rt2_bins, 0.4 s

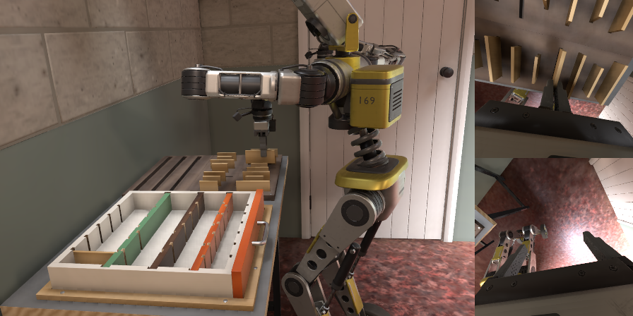R 270 -395 210, 0 0 -100, 0 -100 0, 110. L 280 89 56, 0 0 -100, 44 -90 0, 5. Base. Camera -431 1212 455, 57 -77 -30, -82 -58 -6

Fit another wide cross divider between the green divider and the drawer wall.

0 128 128 128 128 128 128 0 133 176 163 128 128 128 255 128 128 128
